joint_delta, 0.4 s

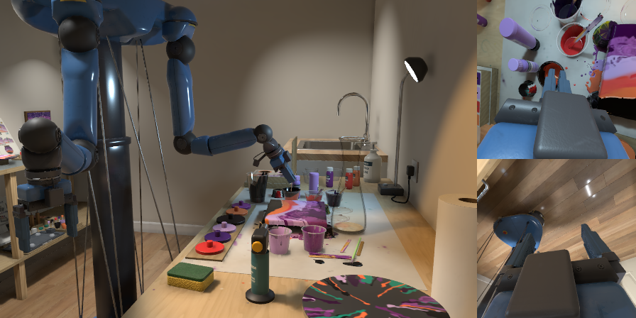R joints 45 9 104 0 -113 -45, 363 -499 132, 0 0 -100, 1 -100 0, 94. L joints 24 -4 108 -18 -75 -6, 450 449 109, 32 46 -83, 36 -87 -34, 9. Torso joints 757. Base. Camera 1161 -898 426, -58 80 -15, 81 59 -1

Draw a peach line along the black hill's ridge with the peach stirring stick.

L493502519498477500491 B500500500
